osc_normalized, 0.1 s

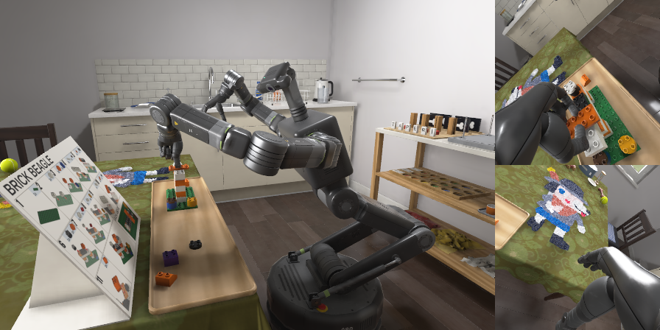R 474 -243 206, 0 0 -100, 100 0 0, 96, tips 15 -12 123, 21 106 124, 4 106 125, -13 107 122, -28 104 102. L 605 203 127, -1 1 -100, -9 100 1, 8, tips 18 -30 107, 18 -61 108, 6 -45 62, -10 -43 56, -22 -42 51. Base. Camera 507 1195 403, -13 -96 -27, -99 14 -2

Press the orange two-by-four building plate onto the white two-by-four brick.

[0.000, 0.000, 0.000, 0.000, 0.000, 0.000, -1.00, 0.000, 0.000, 0.000, 0.000, 0.000, 0.000, 0.000, 0.000, 0.000, 0.000, 0.000, 0.000, 0.000, 0.000, 0.000, -0.004, 0.007, -0.001, 0.000, 0.000, 0.000, 1.00, 0.000, 0.000, 0.000, 0.000, 0.000, 0.000, 0.000, 0.000, 0.000, 0.000, 0.000, 0.000, 0.000, 0.000, 0.000, 0.000, 0.000, 0.000]
